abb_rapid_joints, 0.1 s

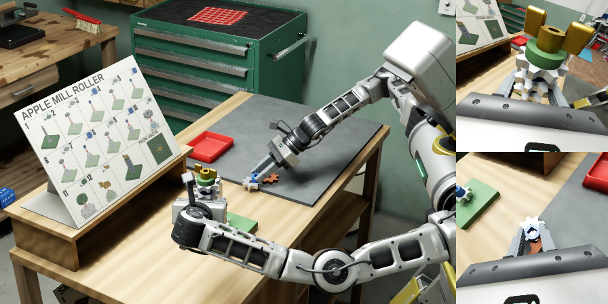R joints 96 86 -114 121 -132 29 41, 477 -323 41, 74 22 -64, 29 -96 0, 29. L joints 73 14 -35 41 111 -91 107, 592 50 194, -10 -95 -31, -99 10 0, 57. Torso joints 368. Base. Camera 488 1280 1008, 4 -87 -49, -100 -4 -1
T_ROB_R: MoveAbsJ [95.8,85.9,-114.3,121.2,-131.5,29.4,41.2], vmax, fine, tool0;
T_ROB_R: g_MoveTo 28.9;
T_ROB_L: MoveAbsJ [73.5,14.4,-35.1,40.7,111.0,-90.8,106.8], vmax, fine, tool0;
T_ROB_L: g_MoveTo 56.6;
Set_torso [367.6];
Set_base [0.0,0.0,0.0];

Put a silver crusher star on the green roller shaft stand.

T_ROB_R: MoveAbsJ [97.1,85.5,-114.2,119.3,-122.2,28.0,30.9], vmax, fine, tool0;
T_ROB_R: g_MoveTo 13.5;
T_ROB_L: MoveAbsJ [73.5,14.5,-35.1,41.0,111.1,-90.8,107.0], vmax, fine, tool0;
T_ROB_L: g_MoveTo 42.2;
Set_base [-0.2,0.0,0.0];
